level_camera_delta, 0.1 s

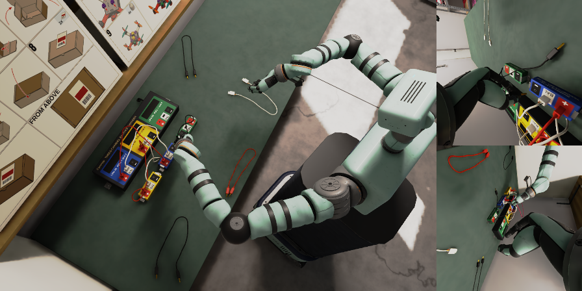R 220 1120 696, -47 77 44, -68 0 -73, 10, tips 12 23 105, 13 56 106, 6 36 62. L -63 1229 497, -61 76 22, -58 -23 -79, 1, tips 13 -31 104, 17 -49 105, 6 -38 53. Base. Camera 1333, 7 93 37, 100 -8 0

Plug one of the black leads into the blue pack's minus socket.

R500500500500500500501t499500501i500500500m500500500 L490507503514491496500t502489496i499513495m500500500 B500500500
